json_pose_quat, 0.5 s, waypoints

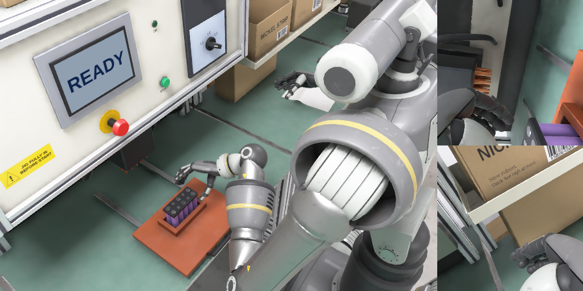R 509 -270 197, 49 74 -47, 77 -61 -17, 81, tips 13 -10 103, 18 89 104, 3 90 105, -11 90 102, -24 88 86. L 520 163 115, 19 62 -76, -98 5 -21, 60, tips 12 -3 104, 18 -75 105, 4 -75 106, -11 -76 102, -23 -76 91. Camera 29 630 915, 46 -56 -69, -79 -62 -3
{"right": {"position": [0.509, -0.270, 0.197], "rotation": [0.286, -0.789, -0.333, -0.429], "gripper": 0.081, "thumb": [0.013, -0.010, 0.103], "index": [0.018, 0.089, 0.104], "middle": [0.003, 0.090, 0.105], "ring": [-0.011, 0.090, 0.102], "little": [-0.024, 0.088, 0.086]}, "left": {"position": [0.520, 0.163, 0.115], "rotation": [0.310, -0.671, 0.655, 0.158], "gripper": 0.060, "thumb": [0.012, -0.003, 0.104], "index": [0.018, -0.075, 0.105], "middle": [0.004, -0.075, 0.106], "ring": [-0.011, -0.076, 0.102], "little": [-0.023, -0.076, 0.091]}}

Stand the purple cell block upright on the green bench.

{"left": {"position": [0.529, 0.194, 0.077], "rotation": [0.310, -0.671, 0.655, 0.157], "gripper": 0.043, "thumb": [0.012, -0.012, 0.104], "index": [0.018, -0.066, 0.105], "middle": [0.004, -0.067, 0.106], "ring": [-0.011, -0.068, 0.102], "little": [-0.023, -0.067, 0.092]}}
